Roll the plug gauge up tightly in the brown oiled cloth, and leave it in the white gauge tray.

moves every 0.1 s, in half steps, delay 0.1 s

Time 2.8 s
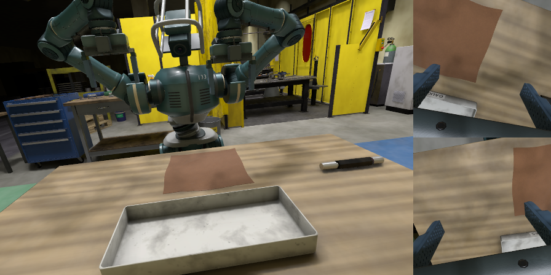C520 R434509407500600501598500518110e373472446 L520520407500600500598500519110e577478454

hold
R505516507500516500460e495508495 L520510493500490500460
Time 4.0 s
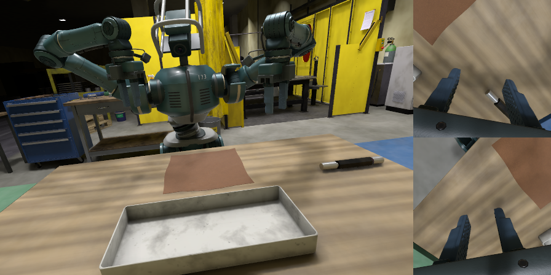C520 R440528415500600500590500456029e371478442 L552536398500600500573500568058e591487461

R513540517500540500500 L571536479500464500500
R513538517500540500500 L573536479500464500500
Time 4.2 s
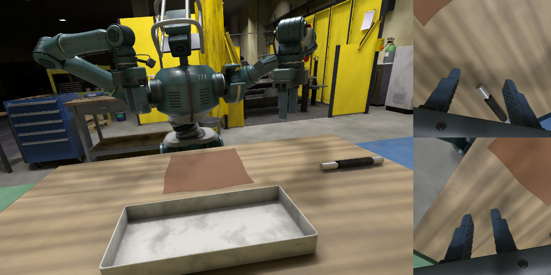C520 R442532417500600501582500443025e370479441 L560540396500600500564500577058e593490462

R513538517500538500500 L573536479500464500500e511514506
R513540517500538498500 L573536479498464500500
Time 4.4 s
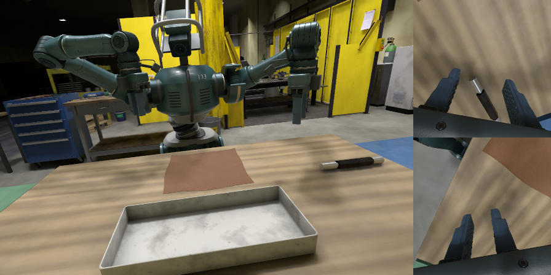C520 R443536419500600501573501432025e371479440 L568544394499600501553500585058e595492463

R513540517500538498500e505508487 L571536477498464498500
R513540517500540500500e505510483 L573540479500464498500
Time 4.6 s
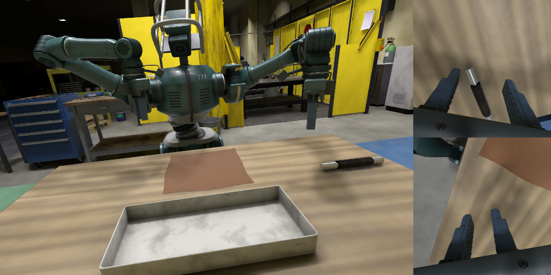C520 R444540421500600501563500423025e372478440 L575548392500600500541500591058e596494463

R513540517500540500500e510500488 L571542477500464500500
R513538517498538500500 L569546480500462500500
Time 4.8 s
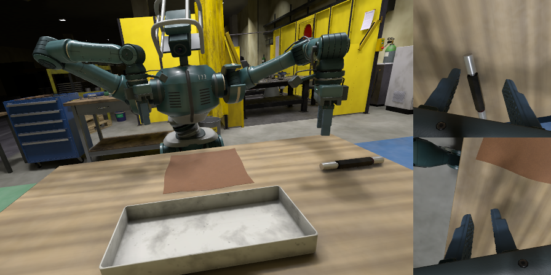C520 R446545422500600500551500414025e372480438 L583552390500600501529499596058e597496463

R513538517500538500500 L564548481498464500500
R513540517500540500500 L558548482498466500500
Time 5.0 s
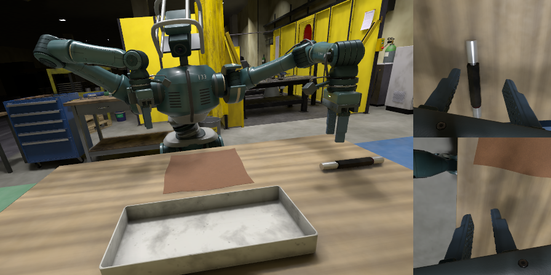C520 R447548424500600500539500408025e374479437 L590557388500600501515499599058e597498462

R513540517500538500500 L552546483500468500500
R511536516500534498500 L537538489500474500500
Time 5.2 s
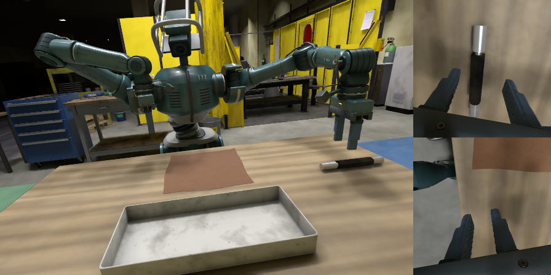C520 R448553426500600500525500403025e376478436 L596562386499600500503500600058e598501461

R508530514500530498500 L524528492500482498500
R505516507500518500500 L513514496498490498500
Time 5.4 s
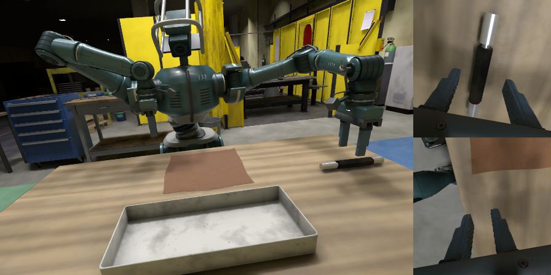C520 R450557428500600500514500401025e378477435 L600566385499600500494500600058e597503459

R502506502500506500500
Re503494505
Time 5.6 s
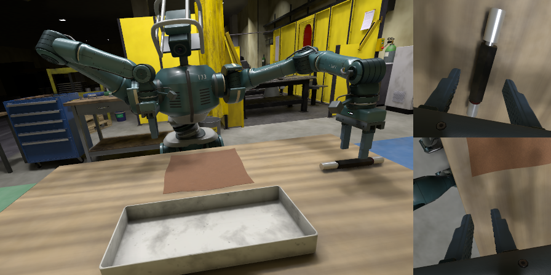C520 R450558428500600500509500400025e380476434 L601567385500600500491500600058e597504458

hold
hold
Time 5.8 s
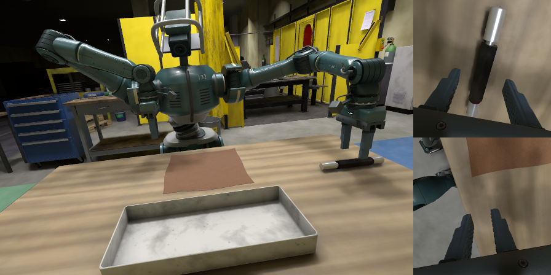C520 R450558428500600500508500400025e380476434 L601567385500600500491500600058e597504459

L502514500500500500496
L502530502500498500492
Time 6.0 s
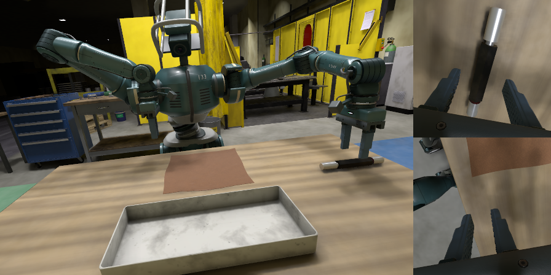C520 R450558428500600500508500400025e380475434 L601568385500600500491500600054e597504459

L502542502
L502544502
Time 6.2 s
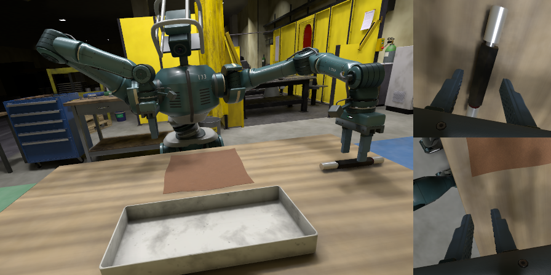C520 R450558428500600500509500400025e380475434 L601571385500600500490500600050e598505459

L500538502
L500528502
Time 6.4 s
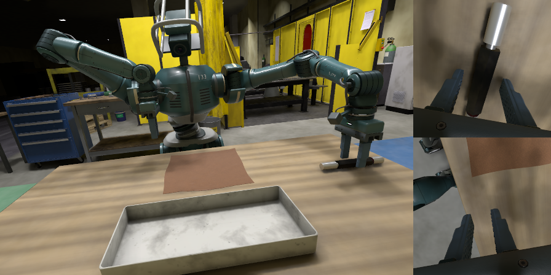C520 R450558428500600500509500400025e380475434 L601576385500600500490500600050e598507459

L500514500
hold
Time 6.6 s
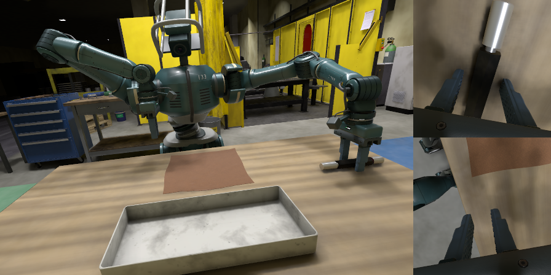C520 R450558428500600500509500400025e380475434 L601578385500600500490500600050e598508458

hold
L500500500500500502460
L500500500500500502460
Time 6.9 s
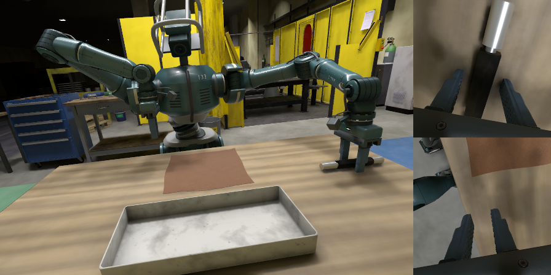C520 R450558428500600500509500400025e380475434 L601578385500600500490500600050e598509458

L500500500500500500460
L500500500500500500463
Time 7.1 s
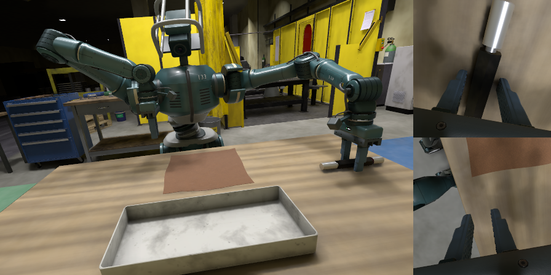C520 R450558428500600500509500400025e380475434 L601578385500600500490500600037e598509458

hold
hold
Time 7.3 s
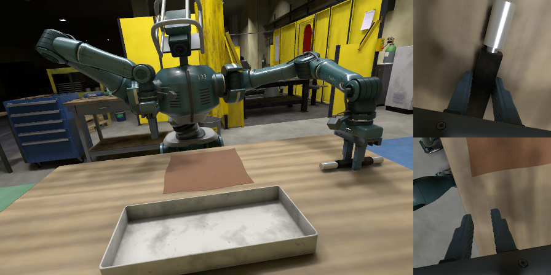C520 R450558428500600500509500400025e380475434 L601578385500600500490500600026e598509458

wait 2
L496480501e496484497
L489460502
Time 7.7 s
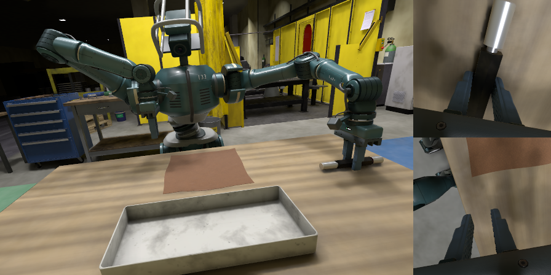C520 R450558428500600500509500400025e380475434 L601578385500600500490500600026e598509458

L468444506
L444442518
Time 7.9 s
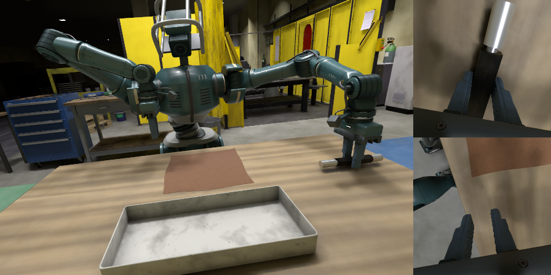C520 R450558428500600500509500400025e380475434 L600575385500600500490500600026e598506459

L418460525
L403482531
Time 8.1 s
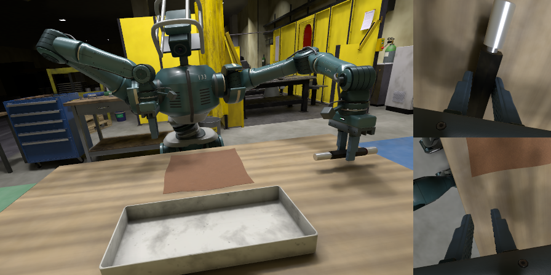C520 R450558428500600500509500400025e380475434 L595570387500600500490500600026e598503461

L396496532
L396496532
